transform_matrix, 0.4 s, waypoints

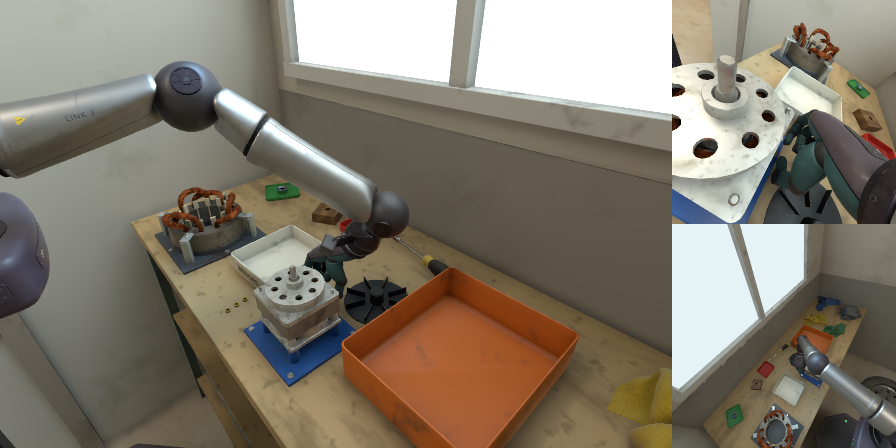R 540 -167 852, -20 -2 -98, -11 99 0, 10, tips 17 28 106, 18 62 108, 6 44 73, -10 40 66, -21 39 59. Base. Camera 221 -652 1360, 51 69 -51, 78 -62 -5
matrix: -0.974 -0.112 -0.197 0.540 -0.110 0.994 -0.020 -0.167 0.198 0.002 -0.980 0.852; gripper: 0.010; thumb: 0.017 0.028 0.106; index: 0.018 0.062 0.108; middle: 0.006 0.044 0.073; ring: -0.010 0.040 0.066; little: -0.021 0.039 0.059
base: 0.000 0.000 0.000

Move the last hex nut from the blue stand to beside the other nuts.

matrix: -0.974 -0.111 -0.197 0.539 -0.109 0.994 -0.020 -0.168 0.198 0.002 -0.980 0.844; gripper: 0.007; thumb: 0.017 0.030 0.106; index: 0.017 0.063 0.108; middle: 0.006 0.043 0.074
